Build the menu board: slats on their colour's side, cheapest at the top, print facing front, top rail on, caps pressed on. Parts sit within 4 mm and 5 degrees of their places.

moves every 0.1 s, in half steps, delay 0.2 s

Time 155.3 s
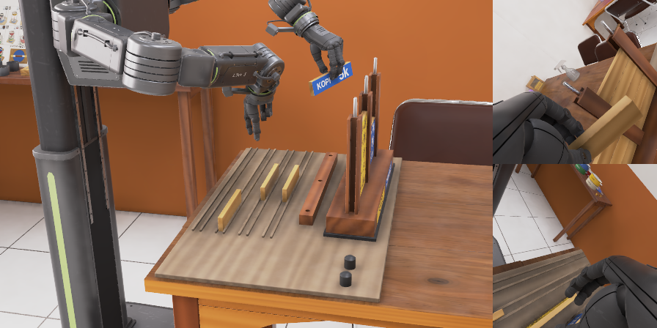C522 R499633622505600499480502598030t513518605i521560606m505561605r492534556l482533550e455573546 L546606646521598494429520568006t513470605i520452605m506452605r491464547l482465543e509554740

R476534508497450500500 L557484490486450498500
R479534508497448500500 L559486488487450499500
R481534510496448499500 L563488486489454498500
R482536508496448499500 L567490485491468498500
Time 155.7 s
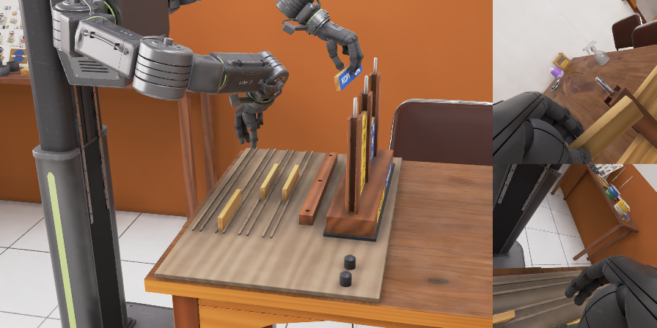C522 R495638623505600499454503589030t513518605i521560606m505561605r492534556l482533550e459576550 L555604645524597493414524544006t513470605i520452605m506452605r491464547l482465543e512555734

R485536508496448499500e532512534 L566492483
R486534506497448500500e538498539 L548496489
R489534506497448500500e542480543 L527496494
R490532505494450500500e547470550
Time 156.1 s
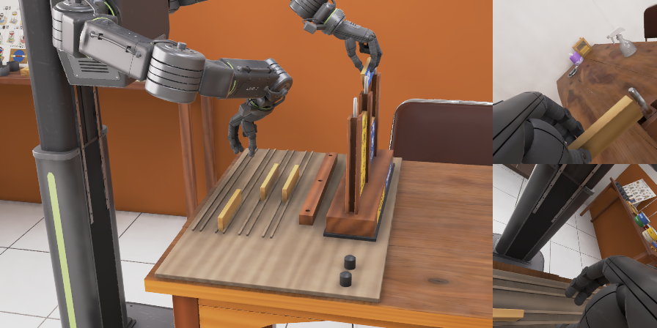C522 R493644624506600499431505572030t513518605i521560606m505561605r492534556l482533550e464579554 L566602642525596493408526528006t513470605i520452605m506452605r491464547l482465543e514556726

R492532503494450500500e547472555
R495532503494450500500e543474554
R497530500497450500500e540478557 Le500492494
R499526501497456500500e534488552 L497500500
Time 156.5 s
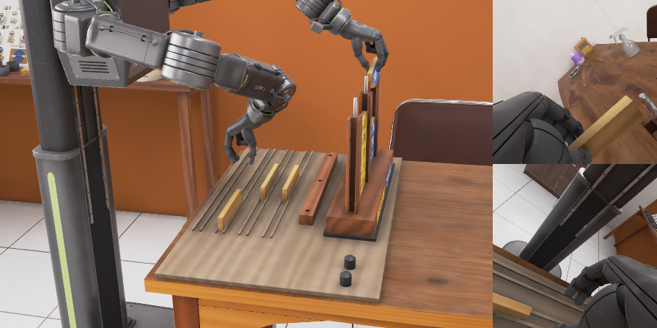C522 R492650625506600498414506550030t513518605i521560606m505561605r492534556l482533550e471575562 L569602642526596492408527527006t513470605i520452605m506452605r491464547l482465543e514557725

R500520500497466500500e525494541
R497514500497478500500e513500522
R497506500
hold
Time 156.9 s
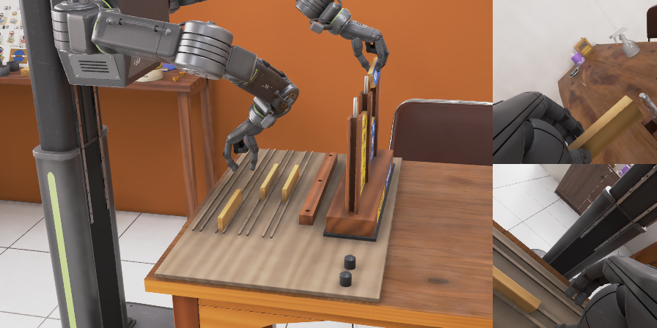C522 R492654625506600498405506529030t513518605i521560606m505561605r492534556l482533550e476572569 L569602642526596492408527528006t513470605i520452605m506452605r491464547l482465543e514555724

L497498500500498500500
hold
hold
L497498500500500500500
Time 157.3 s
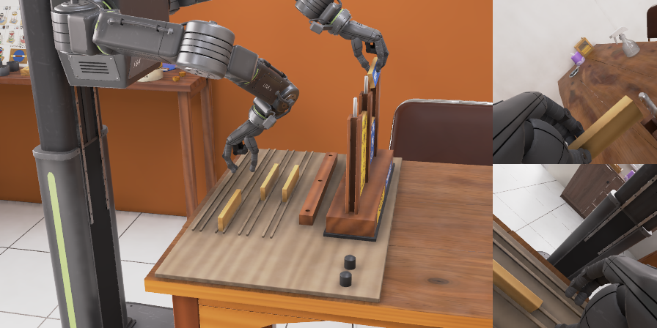C522 R492655625506600498404506526030t513518605i521560606m505561605r492534556l482533550e477572571 L568602642526596492408527527006t513470605i520452605m506452605r491464547l482465543e514556725

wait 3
R497500497
hold
hold
R497498500
hold
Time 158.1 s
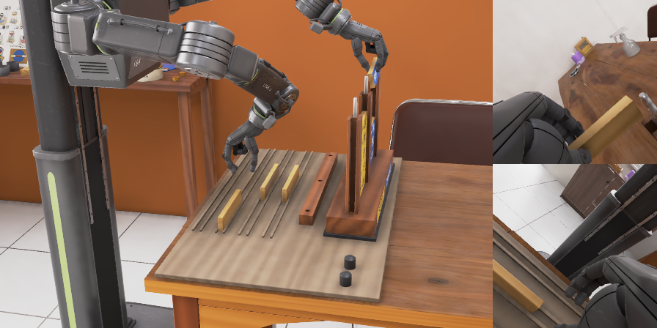C522 R492655625506600498404506526030t513518605i521560606m505561605r492534556l482533550e477572571 L568602642526596493407527527006t513470605i520452605m506452605r491464547l482465543e514556724

hold
L496504499500504500500
L491512498499506501500
L490514499
L489512501
L486508504
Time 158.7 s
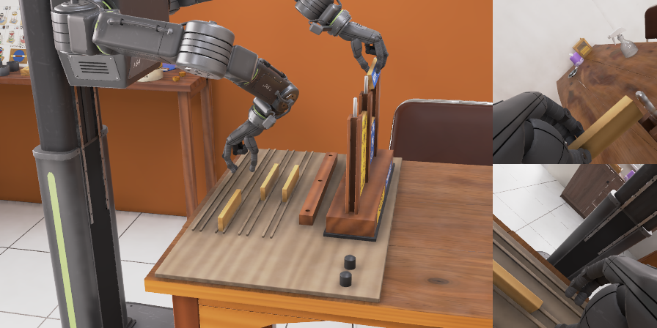C522 R492655625506600498404506526030t513518605i521560606m505561605r492534556l482533550e477572571 L568603642525596492408526529006t513470605i520452605m506452605r491464547l482465543e514556725

L486506504
L483504504
L486504504
L492504503502500507500
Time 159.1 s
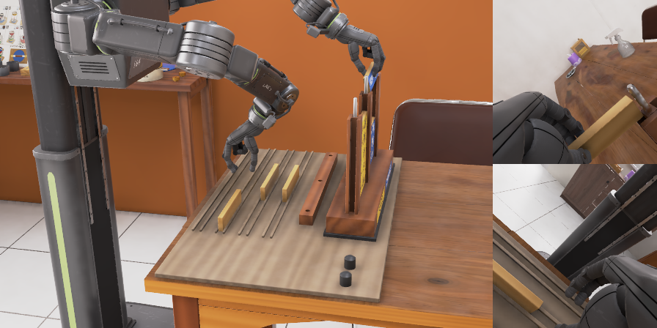C522 R492655625506600498404506526030t513518605i521560606m505561605r492534556l482533550e477572571 L566605642525597491408526529006t513470605i520452605m506452605r491464547l482465543e514557726

L497506500505500515500
L505512497509500526500
L512518495510500533500
L511528494509500532500
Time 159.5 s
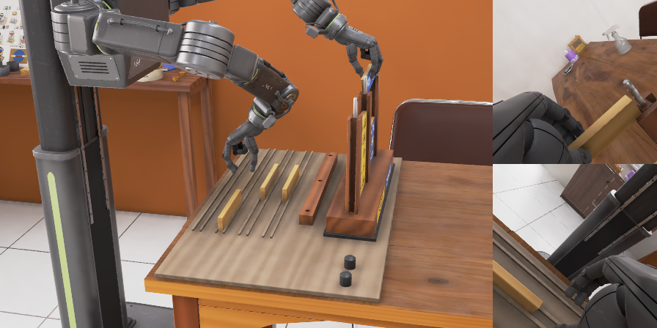C522 R492655625506600498404506526030t513518605i521560606m505561605r492534556l482533550e477572571 L565606642520598493407521529006t513470605i520452605m506452605r491464547l482465543e514557726

L510538495506500527500
L503558497504500517500e507520474
L500578500
L497590500i499508497m499508497
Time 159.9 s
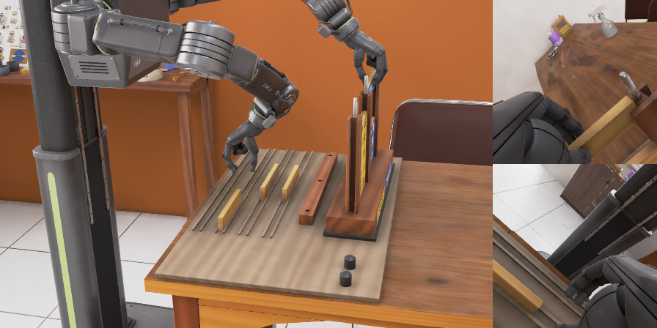C522 R492655625506600498404506526030t513518605i521560606m505561605r492534556l482533550e477572571 L567611642504600497405504530006t513470605i520452605m506452605r491464547l482465543e515558721

L497594500
L497578500
L499560501
L496536502
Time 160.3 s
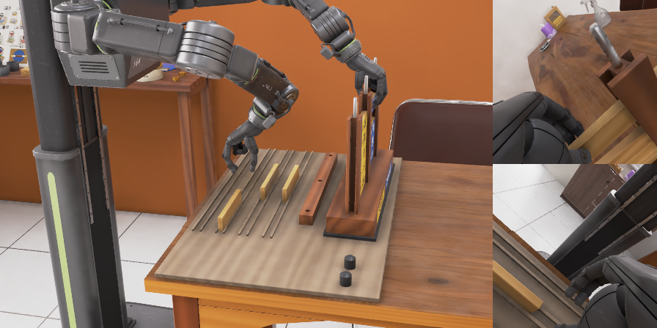C522 R492655625506600498404506526030t513518605i521560606m505561605r492534556l482533550e477572571 L567625642501600498405502530006t513470605i520452605m505452606r491464547l482465543e516563719

hold
hold
hold
L499498499t501487496i499506498m499506497
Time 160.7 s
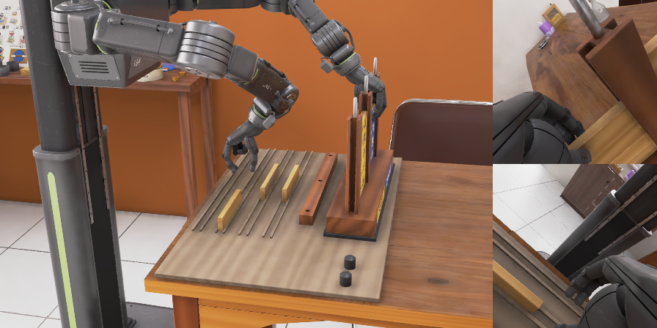C522 R492655625506600498404506526030t513518605i521560606m505561605r492534556l482533550e477572571 L567631642501600498405502530006t513470605i520452605m505452606r491464547l482465543e516568718

L499496499t500496499i500502499m500502499
Lt500501500i500499500m500499500
Lt500501500
Lt500501500i500498500m500498500
R500500503 L497492500t500502500i500497500m500497500
R517508517 L496468502500502500500t500505500i500494500m500494500r500501501l500500501
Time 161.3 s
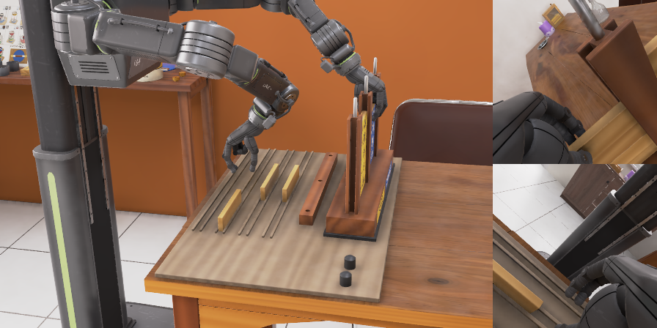C522 R492655625506600498404506526030t513518605i521560606m505561605r492534556l482533550e477572571 L567631642501600498405502530010t513473605i521450605m505450606r491464547l482465543e516568718

R536516538501500499500 L490442505500506500500t500510500i500490500m500490500r500502503l500500502e498466511
R559524560 L471438512501520499500t500508500r500501505l501502504
R571528574 L450450523501534499500i499495500l500501503
R567526573 L438468530501544499500r500500502l501502503
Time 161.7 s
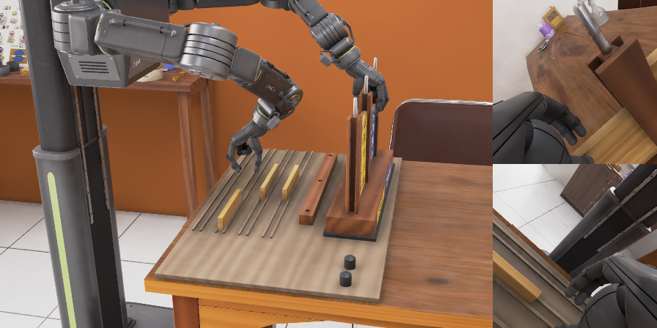C522 R495656628506600498404506526030t513518605i521560606m505561605r492534556l482533550e478574573 L566626642501600498405502532025t513479605i521442605m505442606r491466549l481465544e516566719

R553522561500500497500 L434476538500548497500r500500502l501501503
R533514538 L437482540500550497500
L439486542500552497500r500500502
L444490544501552499500r500500502l500500501
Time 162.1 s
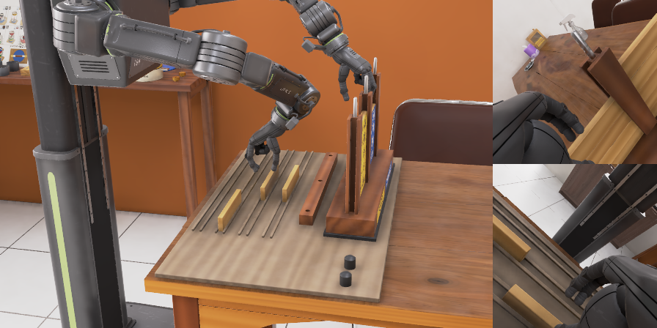C522 R505660639506600498404506526030t513518605i521560606m505561605r492534556l482533550e482580587 L558621647503600498415503552031t513482605i520439605m505439606r491466553l482467548e514562729

L447494544501552499500e470490567
Re502496504 L452498548503552497500
R497498500 L457500545501550499500
L468502533501536499500
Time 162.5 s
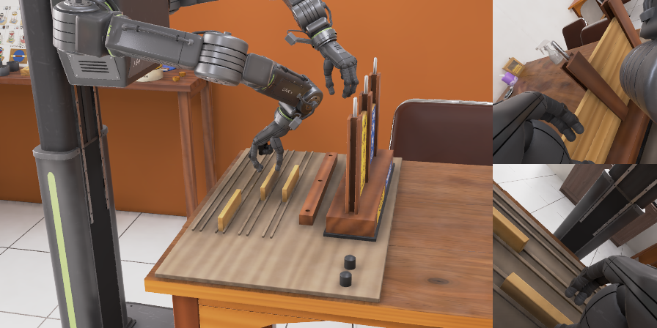C522 R507661640507600498404507526030t513518605i521560606m505561605r492534556l482533550e483582590 L549619654503600498433504574031t513482605i520439605m505439606r491466555l482467550e510561741

L481500518
hold
hold
hold
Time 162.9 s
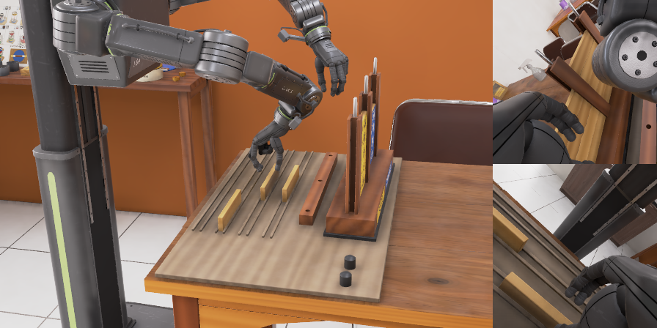C522 R507661641507600498404507526030t513518605i521560606m505561605r492534556l482533550e483581590 L545619659504600498448504585031t513482605i520439605m505439606r491466555l482467550e506560748

hold
R499518499t500505499i499496499m500498500
R501536499t500507499i499494499m500495500
R500544497i499495500
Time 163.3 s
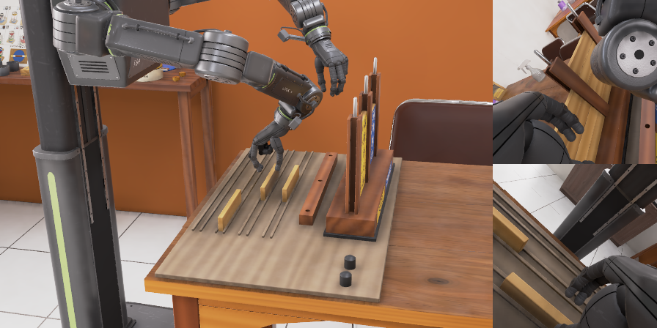C522 R507661640507600498404507526030t513518605i521560606m505561605r492534556l482533550e483581590 L545619659504600498448504585031t513482605i520439605m505439606r491466555l482467550e505560749

R500538497i500496500m500495500
R500524497t499503500i500496500m500495500
Ri500496500m500495500
R496504499t500503500i500496500m500495500
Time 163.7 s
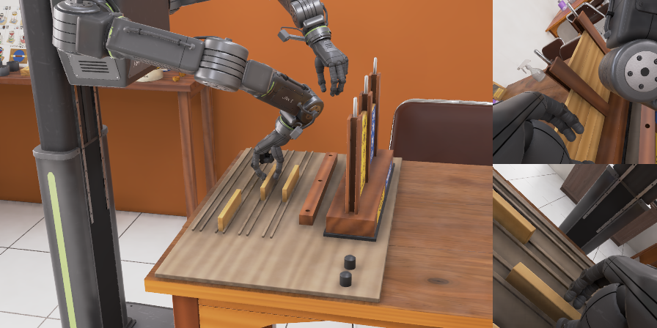C522 R507667640507600498404507526017t513525604i520554605m505555605r492534556l482533550e483585592 L545619659504600498448504585031t513482605i520439605m505439606r491466555l482467550e505560749

Rt500503500i500496500m500495500 L496500499500502500500
Rt500503500i500496500m500495500 L494502498500512500500
R496500499t500499500i500496500m500495500 L491508498501522499500
R496500499t500501500i500499500m500499500 L489512498501534499500
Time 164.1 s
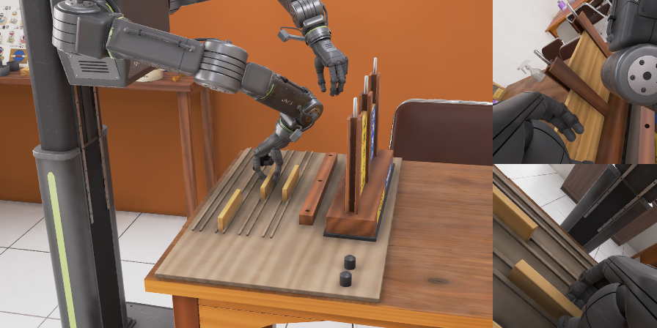C522 R507668640507600498404507526009t513527604i520549605m505549605r492534556l482533550e483586593 L545620659504600498449504586031t513482605i520439605m505439606r491466555l482467550e505560749

R496496499t501508498i499498499m500497498r500500499l500500499 L486514498503542497500
R496478499500506500500t502516495i499496498m500495497r500500497l500500498 L484516497503548497500
R499456499501512499500t502518494i499494497m500493496e502468477 L483516495501550496500
R499446499501526499500t501515494i499493497l501500498e498460463 L478516494500550497500
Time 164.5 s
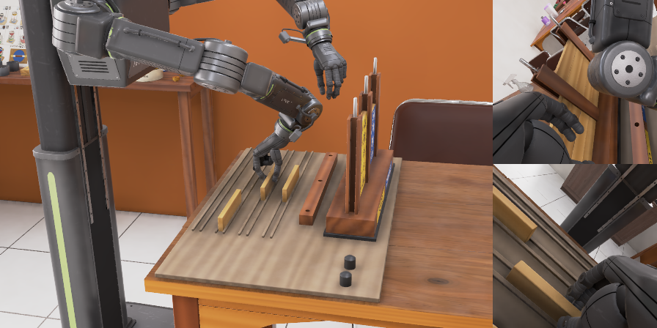C522 R507668640507600498404507526008t513527604i520548605m505548605r492534555l482533549e482586592 L544622659504600498465503594031t513482605i520439605m505439606r491466555l482467550e505561749

R498446496503538497500t501515495i499492497m499491496r500500498l501501498e498462458 L477518496501550499500
R498450496503546497500r500500498 L477516496503552497500
R500452494505550497500r500500498l500500498 L477518496503552497500
R500452492505552497500 L477518496503552497500
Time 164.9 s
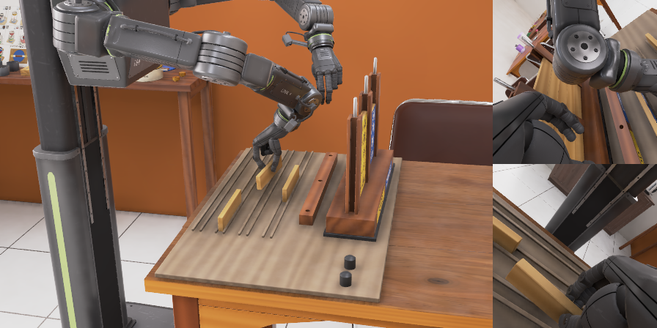C522 R507661640508600498408508539006t513529604i520548605m506548605r492534552l483533547e483581588 L541624659505600498491503600031t513482605i520439605m505439606r491466555l482467550e506565748

R501452490505552497500r500500498l500500498 L476518497503550497500
R502452489505552497500e480466445 L476518497503550497500
R504452487505552497500e480464450 L474518496503550497500e511516478
R505454486504552496500r499501498l500501499 L474520496503550497500e513514474
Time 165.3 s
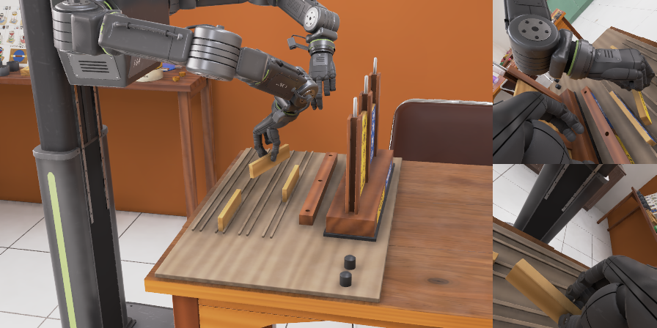C522 R508653639509600498423509563006t513529604i520548605m505547605r492534550l482533545e480576579 L538628658506600498519501598031t513482605i520439605m505439606r491466555l482467550e507568746

R506452484504550496500 L474520496503550497500e515514468
R507454483505550497500 L476522497503552497500e514512469
R509454481505550497500 L476520497505552497500e515512465
R510454480507552495500 L476522497505550497500
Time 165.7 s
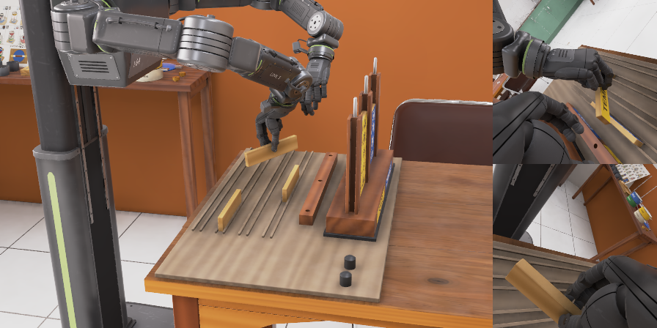C522 R509646637511599497444509582006t513529604i520548605m505547605r491534548l482534544e477570570 L534631658507600497545499589031t513482605i520439605m505439606r491466555l482467550e509571742

R512454481507552495500 L476522497505550497500
R512454481507552495500 L477522496503550497500
R513454479507552495500e473454470 L479522497503550497500
R514454478507550495500 L479524497504550498500
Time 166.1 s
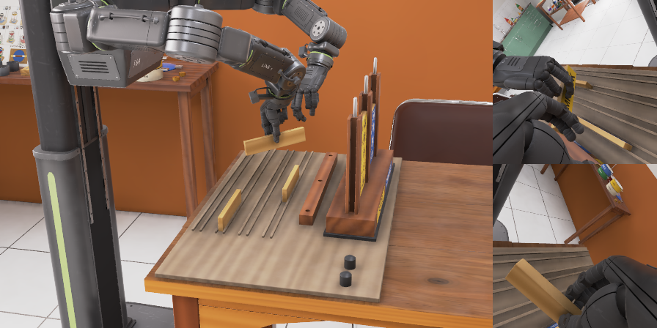C522 R511639634512599497470507595006t513529604i520548605m505547605r491534548l482534544e472564563 L531635657508600498568496573031t513482605i520439605m505439606r491466555l482467550e511573738

R516456476507550495500 L479526497505550497500
R516456476507550495500 L480526495505550497500e513500455
R517456475507552495500 L483528495505550497500e514488451
R517456475507550495500 L484528497505550497500e514486448
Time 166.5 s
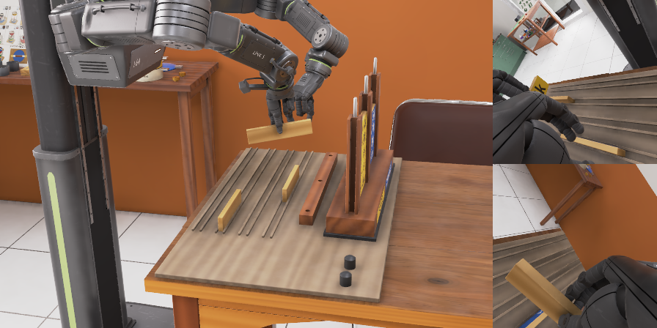C522 R514632631514599496497504600006t513529604i520548605m505547605r491534548l482534544e468556559 L528639657509600497585494552031t513482605i520439605m505439606r491466555l482467550e513575732

R520456475507550495500 L486528498505550497500e513484447
R521458473507550495500e479446500 L487530496505550497500e512484444
R523460475507552495500e479452500 L487532496504550496500e511482440
R524460473507552495500e479458500 L490534496504550496500e509484439
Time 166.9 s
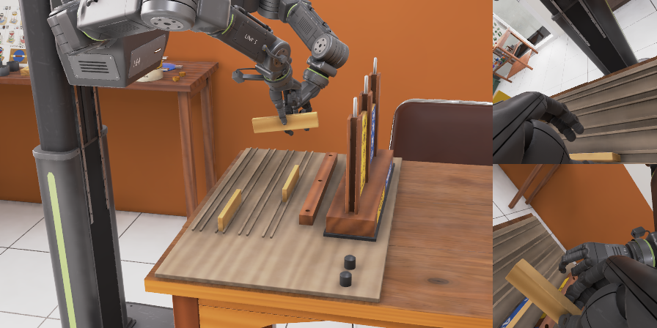C522 R517625626515599496525500597006t513529604i520548605m505547605r491534548l482534544e464547557 L526643656509600497596492527031t513482605i520439605m505439606r491466555l482467550e515574725

R524460473508552494500e480464501 L491534498505550497500e506486436
R524462476508550494500e481482491 L494534498505550497500e505490435
R525464474508550494500e480510477 L497534497505548497500e503492433
R528464474508552494500e483526471 L498530496505542497500e500498443
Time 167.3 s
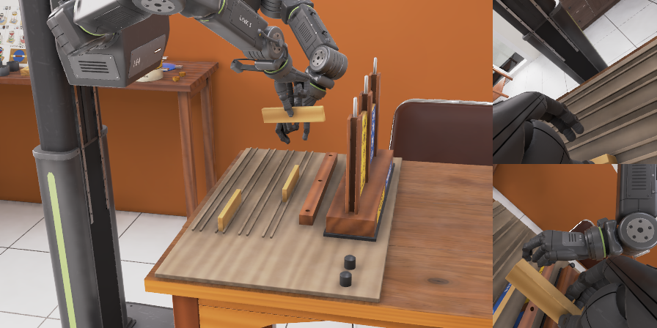C522 R521620622516599495551496586006t513529604i520548605m505547605r491534548l482534544e460539557 L524649656510599497599490499031t513482605i520439605m505439606r491466555l482467550e516571716

R530466473508552494500e487530472 L497524497504534498500
R532466473509552492500e490528478 L499516499503522497500
R534468474509552492500e496522486
R535470475509552492500
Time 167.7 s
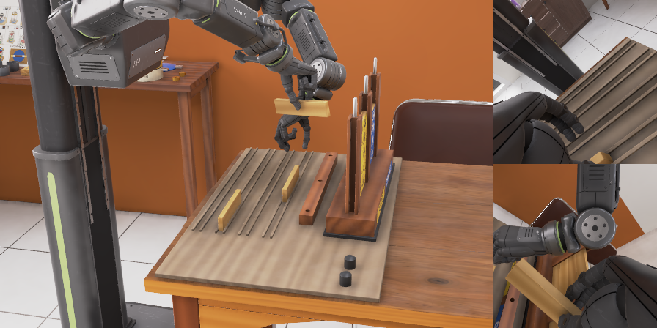C522 R526614618518598495572491569006t513529604i520548605m505547605r491534548l482534544e457541554 L524654655511599497597489477031t513482605i520439605m505439606r491466555l482467550e517570707

R535472475509552492500
R535472475510552495500
R537474474511552494500
R538476475511550494500
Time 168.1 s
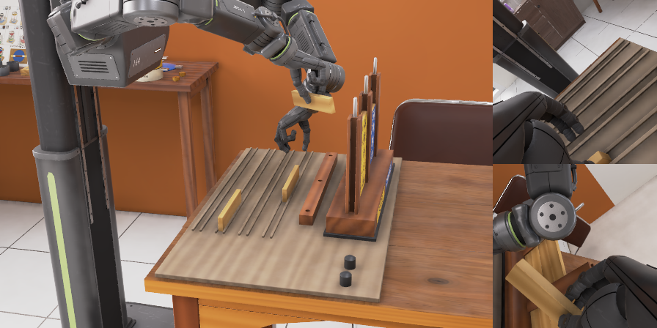C522 R532610614520598494588485546006t513529604i520548605m505547605r491534548l482534544e456544551 L524654655512599497596488474031t513482605i520439605m505439606r491466555l482467550e517570705

R537478477509550492500e518506513
R538480478508550494500e522502520
R541480478508550494500e525502523
R541482478509552492500e527504524
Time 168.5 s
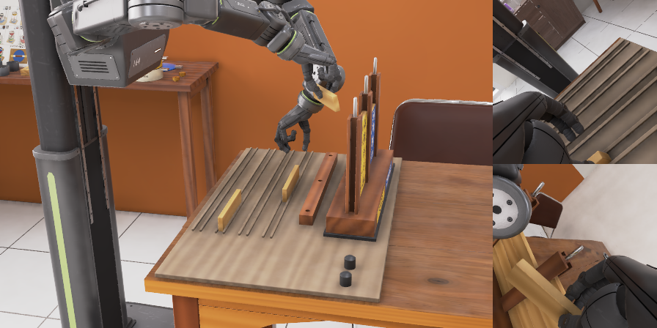C522 R538606609521598495596481519006t513529604i520548605m505547605r491535548l482534544e458546552 L524655655512599497596488474031t513482605i520439605m505439606r491466555l482467550e517570705

R543484479509550492500e532502531
R546486479509550492500
R551488479509546492500
R557490478507532495500
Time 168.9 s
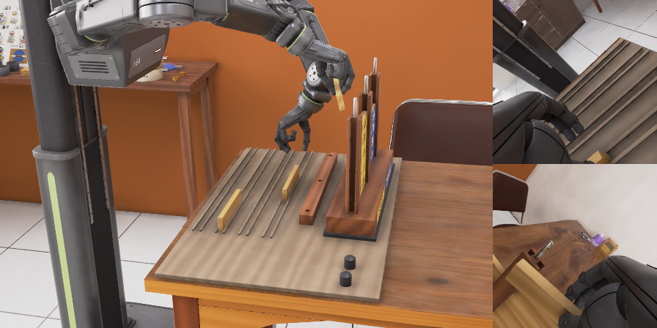C522 R545604606522597494597477491006t513529604i520548605m505547605r491535548l482534544e462546556 L524655655512599497596488474031t513482605i520439605m505439606r491466555l482467550e517570705

R560494478t502516494i498493498m499491495r500501499l500501499
R544496483501508499500
R525496490
hold
